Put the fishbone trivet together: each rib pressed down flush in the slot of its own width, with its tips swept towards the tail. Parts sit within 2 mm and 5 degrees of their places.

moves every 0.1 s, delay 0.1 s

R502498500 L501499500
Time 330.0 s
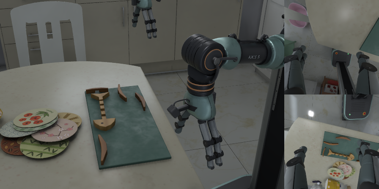C529 R500619599500600500548500412126t500425646i512574647m488574647e542525657 L532632427500600500452500588126t500575645i512426647m488426647e601581464

R502501500e501504500 L501502500
R502508500e501511500 L502509500e499509500
R502517500e503523500 L502518500e500517499
R501523500e508536501 L502524499e500521499
R501525500e511543500 L501526499e499522499
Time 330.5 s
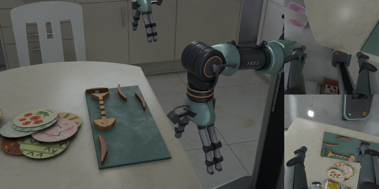C529 R500624599500600500548500412126t500425646i512574647m488574647e543530657 L532637427500600500452500588126t500575645i512426647m488426647e601584464

R502524500e508538500 L501524500e499522500
R502518500e498518500 L501518500e499521500
R502510500e487494499 L501510500e499517499
Re489490499 L501503499
hold
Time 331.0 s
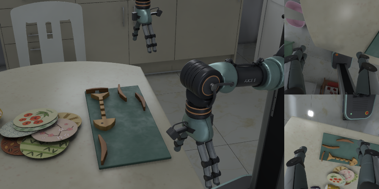C529 R500634599500600500548500412126t500425646i512574647m488574647e543541657 L532647427500600500452500588126t500575645i512426647m488426647e601596464

hold
hold
hold
B503500506
B511499520
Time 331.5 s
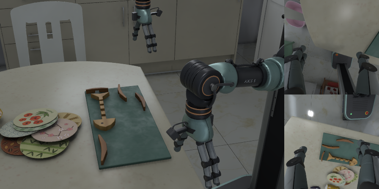C529 R500634599500600500548500412126t500425646i512574647m488574647e542540657 L532647426500600500452500588126t500575645i512426647m488426647e601596464

B521498538
B529497553
L498502497 B534497562
B534498563
R501499499 B529498554
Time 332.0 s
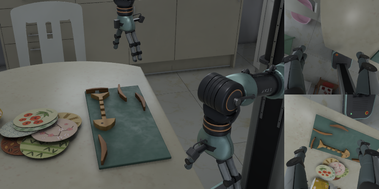C529 R481634573500600500561500421126t500425646i512574647m488574647e517540640 L540647408500600500439500579126t500575645i512426647m488426647e603596457

B522499542
B511499522
hold
hold
hold
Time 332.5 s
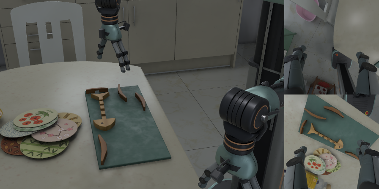C529 R472634555500600500569500428126t500425646i512574647m488574647e497539622 L548647397500600500431500572126t500575645i512426647m488426647e606596452

hold
hold
hold
hold
hold
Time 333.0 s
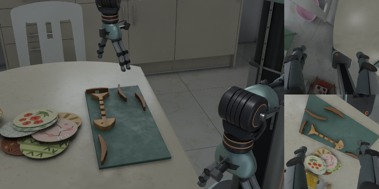C529 R472634555500600500569500428126t500425646i512574647m488574647e497540622 L547647397500600500431500573126t500575645i512426647m488426647e605596451

hold
hold
R501500502500503500500t500506500i500494500m500494500
R501502503500507500500t500512500i500488500m500488500
R501508508500515500500t500511500i500489500m500489500
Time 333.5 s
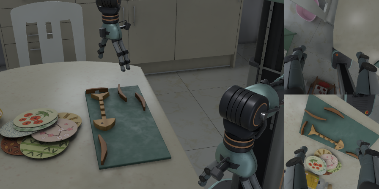C529 R472635556501600500567500426124t500428646i512570647m488570647e497540622 L548647397500600500431500573126t500575645i512426647m488426647e605596452

R500514514499524500500t500510499i500490499m500490499
R500519519499533500500t500507500i500489500m500489500e487476492
R500521522499539500500t500506500i500489500m500489500e490482493
R500522523499541500500t500505500i500488500m500488500e499497500
R501523524499541500500t500506500i500489500m500489500e510512508
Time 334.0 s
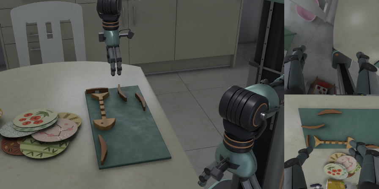C529 R471644564500600499521499402093t500443646i512552647m488552647e494533620 L547647397500600500431500573126t500575645i512426647m488426647e605596452

R502523524499541500500t500507500i500489500m500489500e518522514
R503523524499541500500t500508500i500488500m500488500e521524515
R502523526499541501500t500509500i500488500m500488500e522523513
R503523526499541501500t500509500i500488500m500488500
R503522526500540501500t500509500i500488500m500488500
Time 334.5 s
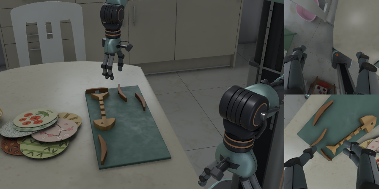C529 R472657577499600497450497413065t500453646i512535647m488535647e502541626 L548647397500600500431500573126t500575645i512426647m488426647e605596452

R504523527500541501500t500509500i500488500m500488500
R505522527500541501500t500511500i500488500m500488500
R506521527500540501500t500512500i500494500m500494500
R506519525500537501500t500512500i500495500m500495500
R505516521500530501500t500513500
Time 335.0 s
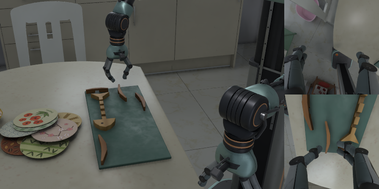C529 R473669591496600499405496468035t500469646i512521647m488521647e513552630 L548647397500600500431500573126t500575645i512426647m488426647e605596451

R504511515500521501500t500504499i500495499m500495499
R503505508500511501500t500514495i500488496m500488496
R502502503t500503499i500498499m500498499
R501502500t500512496i500493497m500493497
R501501500500500500500t500498502i500506502m500506502
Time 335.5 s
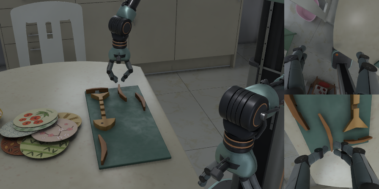C529 R474674596495600500400495494013t500482644i512513645m488513645e518556631 L548647397500600500431500573126t500575645i512426647m488426647e605596451

hold
R501499500
hold
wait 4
R502498500
hold
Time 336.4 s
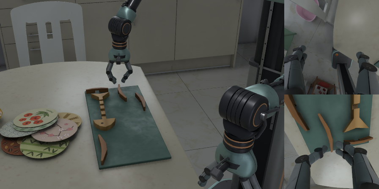C529 R474674596495600500400495494020t500481645i512518647m488518647e519557631 L548647397500600500431500573126t500575645i512426647m488426647e605596451

R502498500
hold
hold
R501504500
R502509500
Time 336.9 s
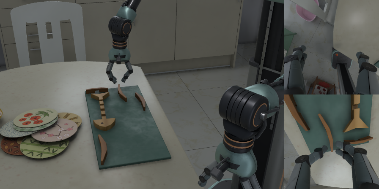C529 R475674596495600500400495494020t500481645i512518647m488518647e519557631 L548647397500600500431500573126t500575645i512426647m488426647e605596451

R502513500500501500500
R502512500
R501513500
R501513500
R502511500
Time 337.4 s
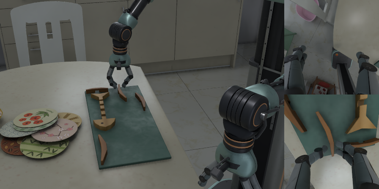C529 R475681596495600500400495495020t500481645i512518647m488518647e524566629 L548647397500600500431500573126t500575645i512426647m488426647e605596451

R501506500
R501502500
R501500500
hold
hold
Rt500503500i500496500m500496500
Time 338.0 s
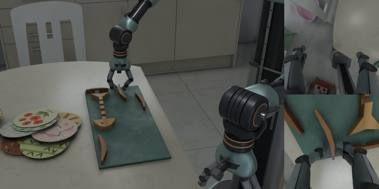C529 R475684596495600500400495495020t500481645i512518647m488518647e527571627 L548647397500600500431500573126t500575645i512426647m488426647e605596451

Rt500504500i500495500m500495500
Rt500504500i500495500m500495500
Rt500504500i500495500m500495500
Rt500504500i500495500m500495500
Rt500504500i500498500m500495500
Rt500501499m500499499
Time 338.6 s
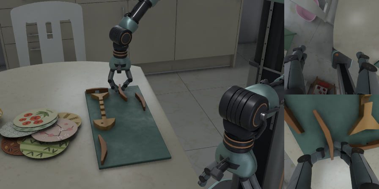C529 R475684596495600500400495495009t500486646i512512647m488511647e527571627 L548647397500600500431500573126t500575645i512426647m488426647e605596451

Rt500506497i500494497m500495497
Rt500512495i500490496m500491496
Rt500515493i500488494m500489495
Ri500489495
Rt500514494i500488495
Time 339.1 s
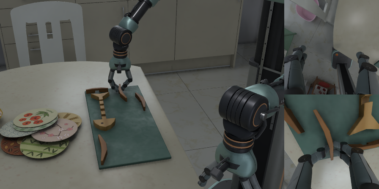C529 R475684596495600500400495495006t500487645i512511646m488510646e527571627 L548647397500600500431500573126t500575645i512426647m488426647e605596451

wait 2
R501493500
R501486500
R499479499500498501500
R498477495500494500500
R493480486500484500500
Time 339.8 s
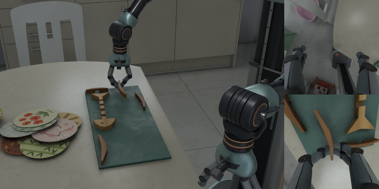C529 R474678596494600500400494493006t500487645i512511646m488510646e524565629 L548647397500600500431500573126t500575645i512426647m488426647e605596451

R487487477500474500500
R482493471500465500500
R480497467500460500500
R480500466500459500500
R479501465500458500500
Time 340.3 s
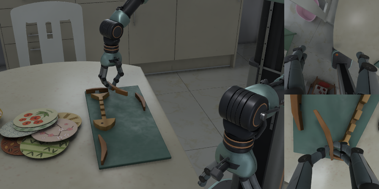C529 R466674582496600497419495442006t500487645i512511646m488510646e520568626 L547647397500600500431500573126t500575645i512426647m488426647e605596451

R479502466500458500500
R479503465499457501500
R481504468500461501500
R483504471500465501500
R489503480500476500500
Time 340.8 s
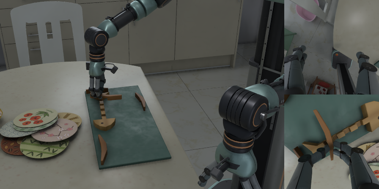C529 R455676565499600494477494403006t500487645i512511646m488510646e519585608 L547647397500600500431500573126t500575645i512426647m488426647e605596452

R495502489500486500500
R499501497500494500500
R500500500500498501500
hold
hold
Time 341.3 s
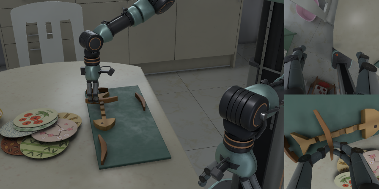C529 R452677560500600494496494400006t500487645i512511646m488510646e517589601 L548647397500600500431500573126t500575645i512426647m488426647e605596452

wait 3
R502501500501500500500
R502504500
R502507500501499500500
R501507500
R501506500
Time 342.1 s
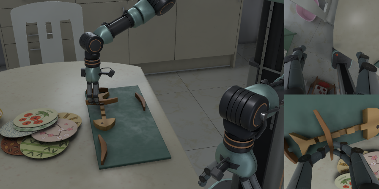C529 R453679560500600495496495400006t500487645i512511646m488510646e517590599 L548647397500600500431500573126t500575645i512426647m488426647e605596452

R501505500
R501504500
R501504500
hold
hold
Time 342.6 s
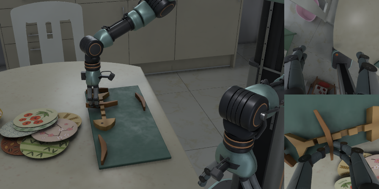C529 R452683560500600495496495400006t500487645i512511646m488510646e517591597 L548647397500600500431500573126t500575645i512426647m488426647e605596452

hold
Rt500507497i500494498m500495498
R501500501t500501500i500499500m500499500
Rt500498500i500501500m500502500
R501498500t500497500i500503500m500503500
R502494500t500496500i500504500m500504500
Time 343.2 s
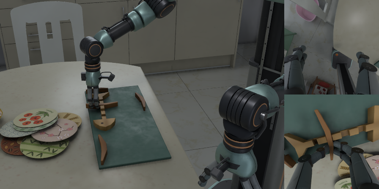C529 R452683561500600495496495400009t500486645i512513647m488511646e517591596 L548647397500600500431500573126t500575645i512426647m488426647e605596452

R502491500m500504500
R503489502501498500500i500503500m500504500
R505488504501495500500t500499500i500502500m500503500
R510491509503490500500t500499500
R514496511504487500500m500502500
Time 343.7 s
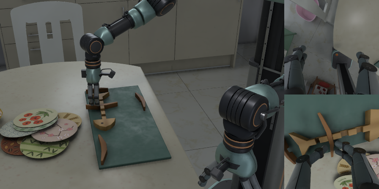C529 R453679561500600496499496400017t500482645i512517647m488516646e517590600 L548647397500600500431500573126t500575645i512426647m488426647e605596452

R513500510504488500500
R510502508503490500500
R506505505
R503506502
R501505500
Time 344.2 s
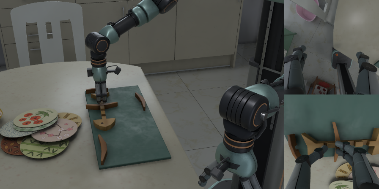C529 R458680566500600502517502402019t500481645i512517647m488518646e520589603 L548647397500600500431500573126t500575645i512426647m488426647e605596452

Ri500501500
hold
hold
R501497501500499500500t500498500i500504501m500502501
R503492501500498500500i500505501m500503501
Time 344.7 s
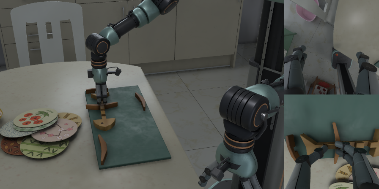C529 R458681566500600502518502402019t500481645i512516646m488518646e520590602 L548647397500600500431500573126t500575645i512426647m488426647e605596452

R511486500500491500500
R521483500499481500500i500501500m500501500
R533485500498470500500
R541490500498461499500
R547495499498456499500
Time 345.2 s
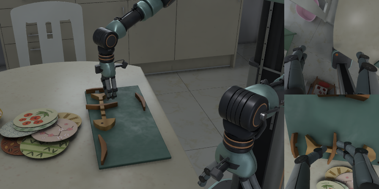C529 R468675566500600500548500412024t500479645i512521647m488520647e523585611 L548647397500600500431500573126t500575645i512426647m488426647e605596452

R546499499498456499500
R547502499499455498500
R545503499499456498500
R544504499499459497500
R539504500500464498500
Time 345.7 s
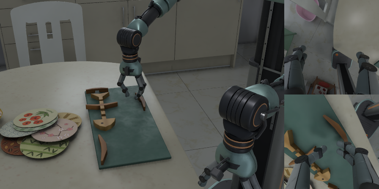C529 R492675565503600499596497473024t500479645i512520647m488520647e535582620 L548647397500600500431500573126t500575645i512426647m488426647e605596452

R527503500500475499500
R515502500500486499500
R506501500500494499500
R502501500
hold
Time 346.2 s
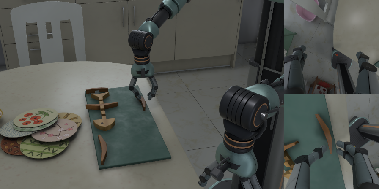C529 R501677565506600500600494505024t500479645i512520647m488520647e543583620 L548647397500600500431500573126t500575645i512426647m488426647e605596451

R501499500500500500500
R501499501
hold
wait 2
R500504501
R499509501500499500500
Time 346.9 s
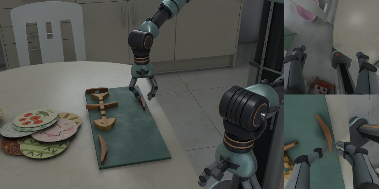C529 R501677566506600501600494505024t500479645i512520647m488520647e543583620 L548647397500600500431500573126t500575645i512426647m488426647e605596451

R499513501
R500513500
R501510501
R501507500500500501500
R501503500
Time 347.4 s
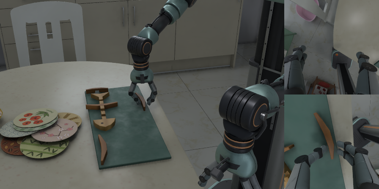C529 R501683566506600501600494506024t500479645i512520647m488520647e545587617 L548647397500600500431500573126t500575645i512426647m488426647e605596451

hold
hold
Rt500505500i500494500m500495500
hold
Rt500505500i500494500m500495500
Rt500505500i500494500m500495500
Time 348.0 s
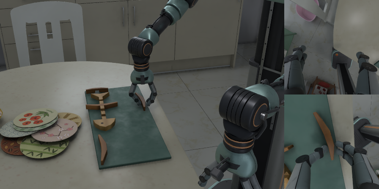C529 R501684566505600501600495506017t500483645i512517647m488517647e546587616 L548647397500600500431500573126t500575645i512426647m488426647e605596451

Rt500505500i500494500m500495500
Rt500500499i500499500m500495500
Rt500503498i500496498m500498499
Rt500509496i500492496m500494497
Rt500515494i500488495m500491496
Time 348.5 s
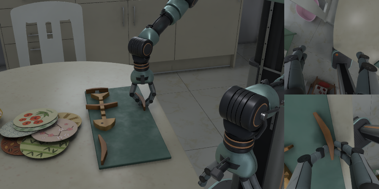C529 R501684566505600501600495506011t500484645i512513647m488512647e546587616 L548647397500600500431500573126t500575645i512426647m488426647e605596451

Rt500516493i500488495m500490496
hold
hold
R501493500m500490496
R500487500
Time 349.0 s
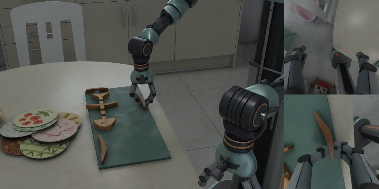C529 R501684566505600501600495506009t500486645i512513647m488512646e546587616 L548647397500600500431500573126t500575645i512426647m488426647e605596451

R499480499500502500500
R496478498500506500500
R487481493500516500500
R477487487500526500500
R470493482500533500500
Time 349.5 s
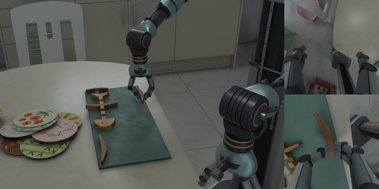C529 R498676565505600500600495495009t500486645i512513647m488512646e541583620 L548647397500600500431500573126t500575645i512426647m488426647e605596451

R466497481500537500500
R465499480500540500500
R465499480500540500500
R465500480500540500500
R466501480500540501500
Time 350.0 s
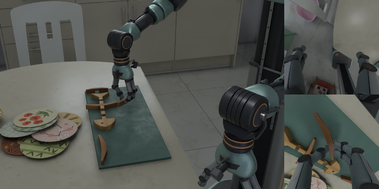C529 R480674554505600497576494435009t500486645i512513647m488512646e531590609 L547647397500600500431500573126t500575645i512426647m488426647e605596451

R465502480500541501500
R466503480500539500500
R467504481500537500500
R472504483500533501500
R482503489500523501500
